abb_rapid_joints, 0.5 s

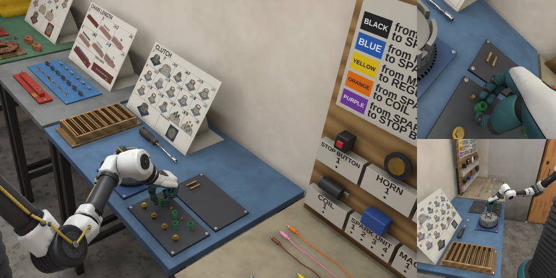R joints 0 36 99 12 -69 43, 439 -471 896, 0 0 -100, 83 -56 0, 23, tips 15 28 124, 23 66 126, 6 66 125, -10 40 66, -21 39 60. Torso joints 432. Base. Camera -544 -845 1852, 80 20 -57, 28 -96 7
MoveAbsJ [-0.4,36.0,99.0,12.0,-68.5,42.6], vmax, fine, tool0;
g_MoveTo 22.8;
Set_thumb [15.2,27.8,124.5];
Set_index [23.4,65.6,125.5];
Set_middle [6.1,65.6,125.3];
Set_ring [-9.8,40.5,65.9];
Set_little [-21.5,38.7,59.6];
Set_torso [431.6];
Set_base [0.0,0.0,0.0];

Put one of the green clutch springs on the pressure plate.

MoveAbsJ [-0.6,35.7,98.4,11.6,-67.7,42.6], vmax, fine, tool0;
g_MoveTo 14.0;
Set_thumb [15.3,32.4,124.8];
Set_index [23.4,60.5,125.9];
Set_middle [6.1,60.1,125.7];
Set_ring [-9.8,40.5,65.5];
Set_little [-21.5,39.2,59.3];
